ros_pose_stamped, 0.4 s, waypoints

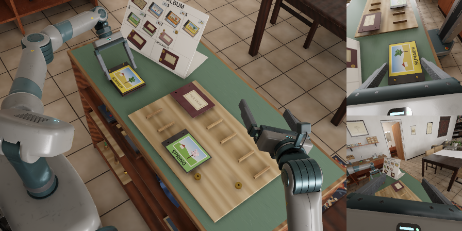R 643 -138 408, 52 80 -29, 76 -59 -28, 128. L 585 562 35, -3 -66 -75, -100 4 0, 119. Camera 43 -453 1159, 40 47 -78, 79 -62 3
right_pose: {position: {x: 0.6431, y: -0.1376, z: 0.4085}, orientation: {x: -0.754, y: -0.274, z: -0.476, w: 0.360}}
right_gripper: {position: 0.1280}
left_pose: {position: {x: 0.5846, y: 0.5620, z: 0.0353}, orientation: {x: 0.648, y: -0.674, z: 0.245, w: 0.258}}
left_gripper: {position: 0.1188}

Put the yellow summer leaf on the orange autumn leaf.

right_pose: {position: {x: 0.6429, y: -0.1379, z: 0.4085}, orientation: {x: -0.754, y: -0.274, z: -0.477, w: 0.361}}
left_pose: {position: {x: 0.5849, y: 0.5625, z: 0.0278}, orientation: {x: 0.648, y: -0.674, z: 0.245, w: 0.257}}
left_gripper: {position: 0.1089}
